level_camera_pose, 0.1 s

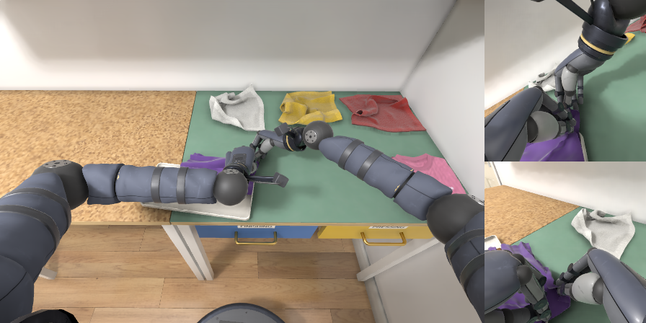R 29 566 457, -55 80 -23, -38 0 92, 0, tips 14 44 125, 22 54 127, 4 53 127, -13 47 122, -27 49 109. L 27 555 405, 18 94 29, -1 29 -96, 0, tips 15 -44 125, 24 -50 126, 3 -50 127, -13 -47 121, -28 -49 109. Base. Head 5 52. Camera 1401, 0 79 62, 100 0 0
R507641364445580477462500592000t500500500i500500500m500500500r500500500l500500500 L507639351518594529499529404000t500500500i500500500m500500500r500500500l500500500 B500500500 E500500

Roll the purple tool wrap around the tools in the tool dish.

Rt504525490i498483493m501492496 L507640351518594529499530405000t502476490i496513494m502509496
